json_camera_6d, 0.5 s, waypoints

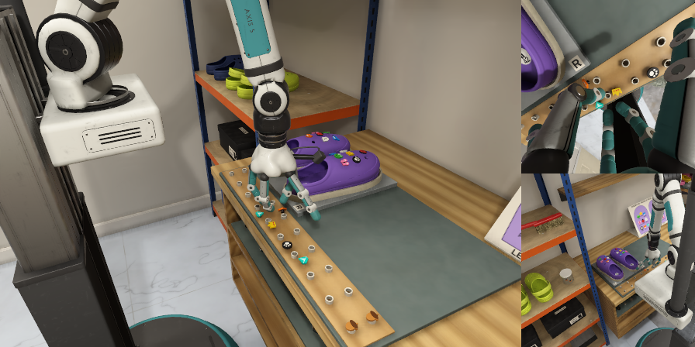R 33 64 824, 5 87 50, -89 27 -38, 26, tips 0 -21 147, 113 -37 129, 12 17 147, -13 17 146, -113 -37 129. Base. Camera 541, -5 -87 -49
{"arm": {"position": [0.033, 0.064, 0.824], "rotation": [0.460, 0.423, -0.780, -0.887, 0.267, -0.378], "gripper": 0.026, "thumb": [0.000, -0.021, 0.147], "index": [0.113, -0.037, 0.129], "middle": [0.012, 0.017, 0.147], "ring": [-0.013, 0.017, 0.146], "little": [-0.113, -0.037, 0.129]}, "base": [0.000, 0.000, 0.000]}

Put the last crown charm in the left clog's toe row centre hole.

{"arm": {"position": [0.023, 0.096, 0.823], "rotation": [0.434, 0.424, -0.795, -0.900, 0.250, -0.358], "gripper": 0.026, "thumb": [0.000, -0.022, 0.147], "index": [0.112, -0.036, 0.130], "middle": [0.012, 0.017, 0.147], "ring": [-0.012, 0.016, 0.146], "little": [-0.112, -0.036, 0.129]}, "base": [0.000, 0.000, 0.000]}
